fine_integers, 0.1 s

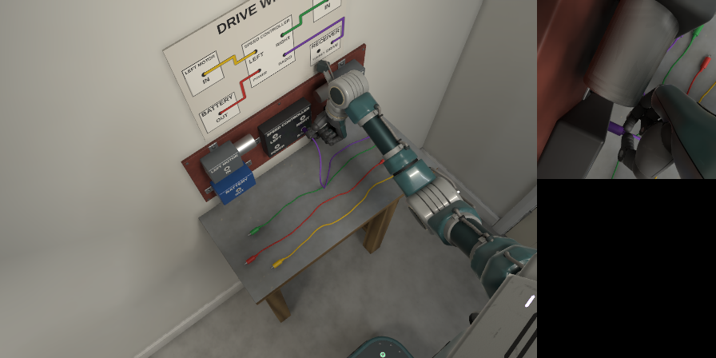R 662 -226 152, 25 73 -64, -4 -65 -76, 0, tips 15 38 107, 19 53 109, 7 45 63, -10 43 56, -22 42 51. Base. Camera 180 146 1112, 42 -19 -89, -60 -79 -12
66187,-22555,15221,-22663,1787,-2616,0,1466,3774,10673,1880,5270,10905,661,4526,6260,-992,4312,5552,-2215,4212,5098,0,0,0

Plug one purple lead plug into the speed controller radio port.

66452,-22519,15255,-22647,1758,-2688,0,1884,5160,9875,2201,3868,9908,659,4531,6255,-1007,4342,5602,-2180,4216,5108,3,3,-2
